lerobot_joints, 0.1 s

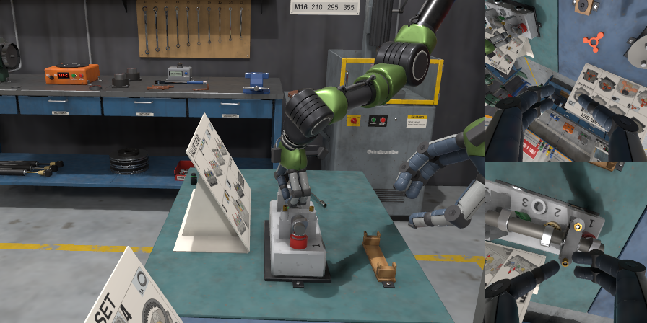R joints -45 38 46 -37 -99 -69, 536 136 162, 0 0 -100, -38 92 0, 17, tips 0 -18 130, 12 16 130, -12 17 131. L joints 62 11 116 15 -95 -125, 409 574 357, 62 -33 -72, -1 91 -42, 36, tips 0 27 145, 12 -26 146, -12 -26 146. Torso joints 768. Base. Camera 602 1116 585, 4 -95 -32, -100 -5 1
{"right_j1.pos": -44.5, "right_j2.pos": 38.4, "right_j3.pos": 45.8, "right_j4.pos": -37.1, "right_j5.pos": -99.4, "right_j6.pos": -69.1, "right_grip.pos": 14, "right_thumb_x.pos": 0.0, "right_thumb_y.pos": -17.6, "right_thumb_z.pos": 129.7, "right_index_x.pos": 11.5, "right_index_y.pos": 15.9, "right_index_z.pos": 130.3, "right_middle_x.pos": -11.5, "right_middle_y.pos": 17.2, "right_middle_z.pos": 130.6, "left_j1.pos": 62.3, "left_j2.pos": 11.4, "left_j3.pos": 116.1, "left_j4.pos": 15.2, "left_j5.pos": -95.2, "left_j6.pos": -125.1, "left_grip.pos": 28, "left_thumb_x.pos": 0.0, "left_thumb_y.pos": 26.8, "left_thumb_z.pos": 145.3, "left_index_x.pos": 11.5, "left_index_y.pos": -25.8, "left_index_z.pos": 146.5, "left_middle_x.pos": -11.5, "left_middle_y.pos": -26.2, "left_middle_z.pos": 146.1, "t1.pos": 767.6, "forward.pos": 0.0, "left.pos": 0.0, "turn_left.pos": 0.0}

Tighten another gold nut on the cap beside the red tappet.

{"right_j1.pos": -45.5, "right_j2.pos": 31.8, "right_j3.pos": 58.1, "right_j4.pos": -39.9, "right_j5.pos": -93.4, "right_j6.pos": -85.4, "right_grip.pos": 14, "right_thumb_x.pos": 0.0, "right_thumb_y.pos": -17.1, "right_thumb_z.pos": 129.7, "right_index_x.pos": 11.5, "right_index_y.pos": 16.2, "right_index_z.pos": 130.0, "right_middle_x.pos": -11.5, "right_middle_y.pos": 16.9, "right_middle_z.pos": 130.5, "left_j1.pos": 62.3, "left_j2.pos": 11.5, "left_j3.pos": 116.1, "left_j4.pos": 15.2, "left_j5.pos": -95.2, "left_j6.pos": -125.1, "left_grip.pos": 28, "left_thumb_x.pos": 0.0, "left_thumb_y.pos": 26.4, "left_thumb_z.pos": 145.4, "left_index_x.pos": 11.5, "left_index_y.pos": -26.1, "left_index_z.pos": 146.9, "left_middle_x.pos": -11.5, "left_middle_y.pos": -26.3, "left_middle_z.pos": 146.1, "t1.pos": 767.5, "forward.pos": -0.1, "left.pos": -0.1, "turn_left.pos": 0.0}
